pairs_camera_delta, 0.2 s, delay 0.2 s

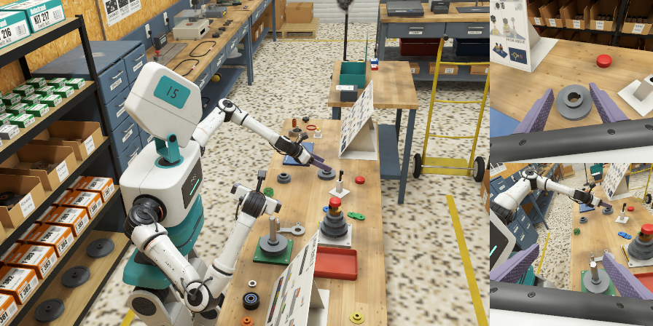R 42 108 1548, 7 -4 100, 92 39 -5, 128. L 378 8 2165, 81 36 46, 27 48 -84, 72. Base. Camera 1203, -7 -86 -51

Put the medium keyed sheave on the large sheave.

R: position x=+0 y=+0 z=+0 | L: position x=+8 y=+9 z=+8 rotation rx=+0.3 ry=-0.2 rz=-0.2 | base forward=+0 left=+0 turn_left=+0.0
